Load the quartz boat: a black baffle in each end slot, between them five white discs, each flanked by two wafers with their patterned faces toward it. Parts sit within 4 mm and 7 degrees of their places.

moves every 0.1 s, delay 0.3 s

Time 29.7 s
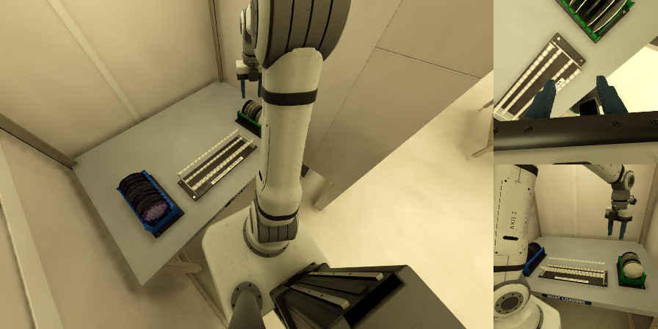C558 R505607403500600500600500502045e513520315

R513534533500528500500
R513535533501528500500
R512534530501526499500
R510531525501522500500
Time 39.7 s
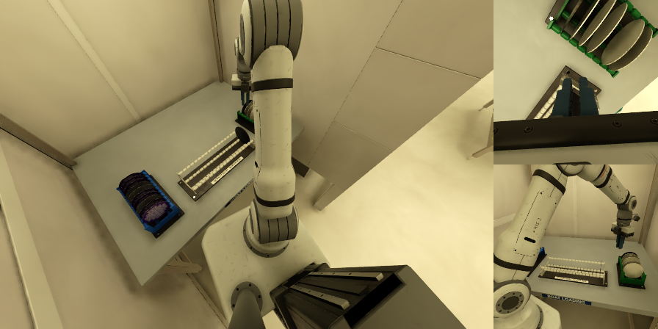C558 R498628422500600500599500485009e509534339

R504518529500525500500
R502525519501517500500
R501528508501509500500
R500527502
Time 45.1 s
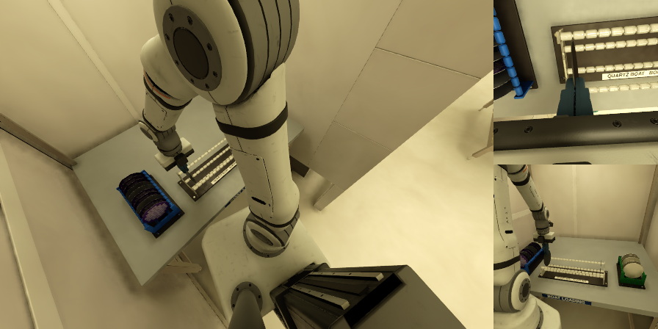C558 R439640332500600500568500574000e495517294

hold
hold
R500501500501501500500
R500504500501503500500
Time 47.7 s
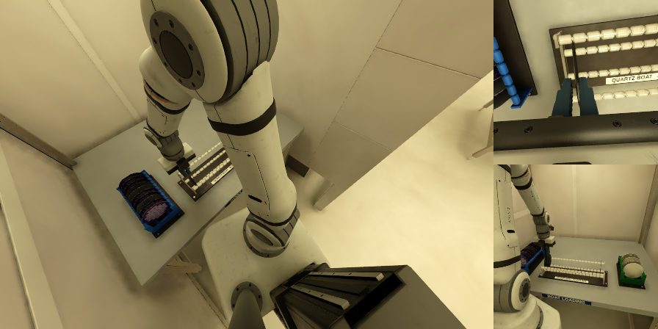C558 R438645331499600500570501571008e492518296

R510466511500505500500
R520471522500511500500
R531481535499517500500
R540490543499521499500
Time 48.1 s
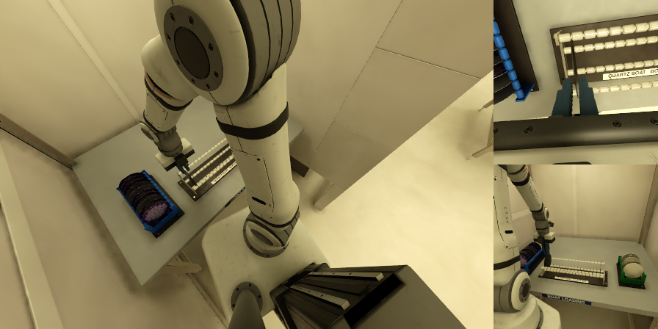C558 R439635332499600501571500571008e499515291

R545496548500523499500
R546499549501524499500
R546500549501525500500
R546501549500525499500
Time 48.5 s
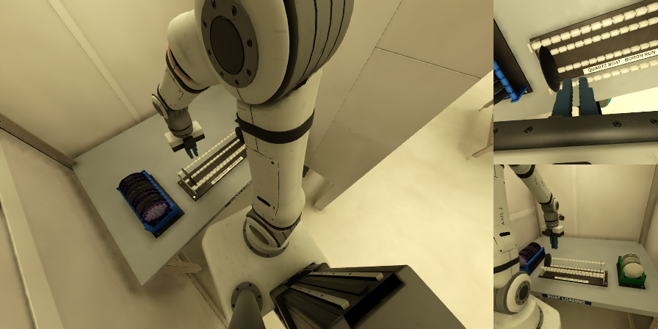C558 R453628347499600500586501551008e505515292

R546501550500524499500
R546501550500524499500
R546501550501524499500
R546501550501524499500
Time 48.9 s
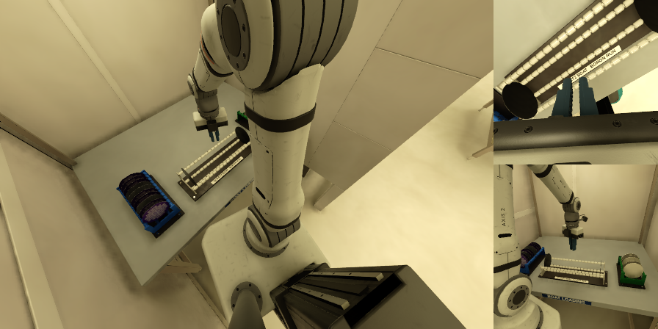C558 R472628367499600500598501519008e506516300

R546501550501524499500
R546501550500524500500
R546501550500524500500
R546501550501524499500
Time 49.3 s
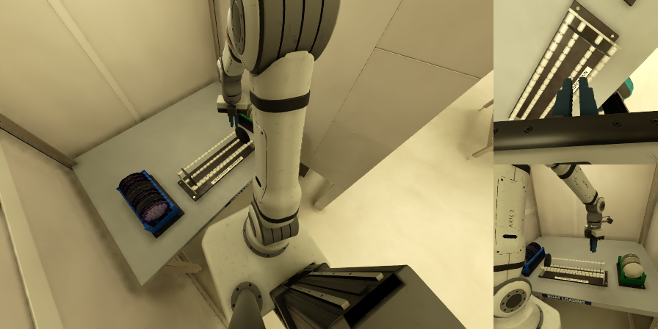C558 R490628387500600500599500485008e509519312

R545503549501524499500
R543507547501523499500
R535516539500519499500
R525524528500513499500
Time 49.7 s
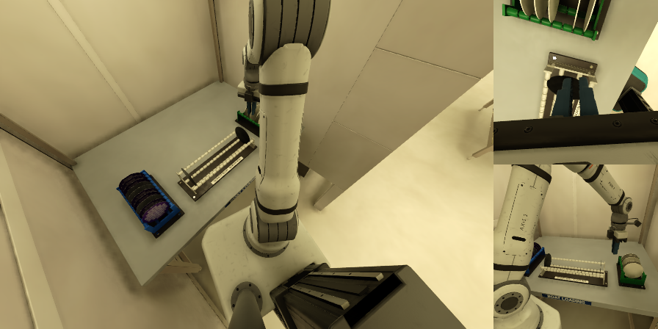C558 R509628407500600501588500453008e514525327

R513529515500508500500
R505529506501503500500
R501525501
R500519500
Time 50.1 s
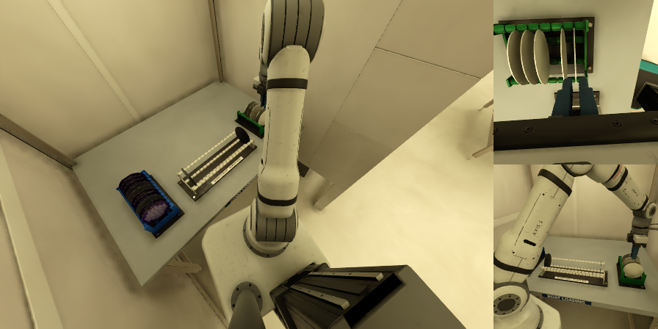C558 R522635421500600500575500434008e519533339

R500513500
R500507500
hold
R500500499
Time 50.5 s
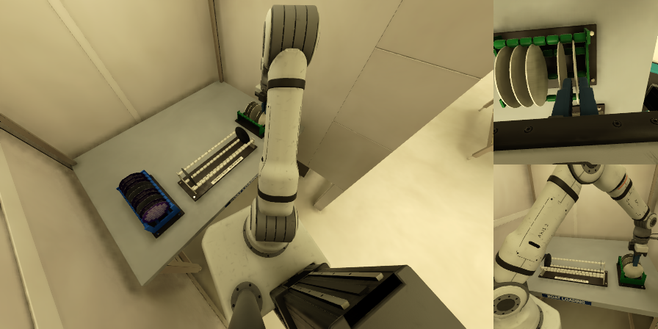C558 R523644422500600501574500433008e519536343

R500500500
hold
R500500500500500500492
hold
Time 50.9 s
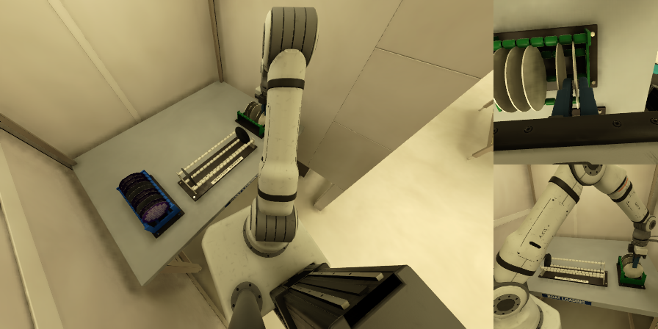C558 R523645421500600501574500433008e519536343

hold
hold
hold
hold
R500499500
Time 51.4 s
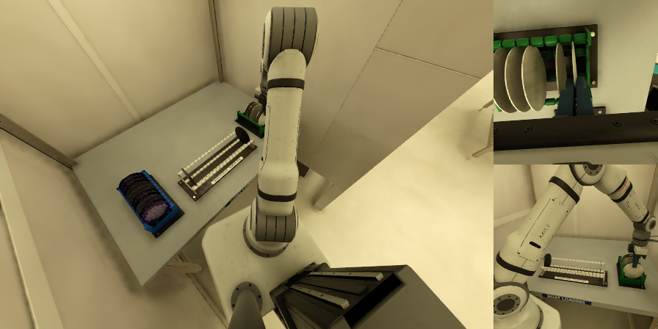C558 R523645421500600501574500433001e519536343

R500494500
R500487500
R500471500
R500454500
R500445500
R500445499
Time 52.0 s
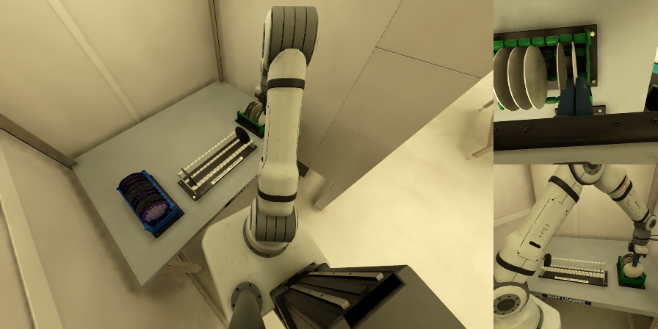C558 R523642421500600501574500432000e519535341

R496454496500495500500
R491463491500489500500
R484476483499481500500
R478486476499473500500
